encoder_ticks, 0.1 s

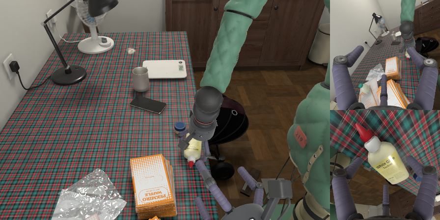R joints -10 42 36 85 121 -35 -16, 498 -87 20, 6 -17 -98, 98 -17 9, 102. L joints 37 28 19 90 62 84 35, 523 254 310, 31 -95 -7, -95 -31 1, 102. Torso joints 237. Camera 608 555 722, 0 -77 -64, -100 1 -1
1934,2521,2457,3010,3420,1645,1870,102,2464,2370,2259,3070,2757,3007,2448,102,237

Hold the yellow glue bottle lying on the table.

1934,2521,2456,3009,3422,1644,1869,74,2464,2370,2259,3070,2757,3007,2448,102,237
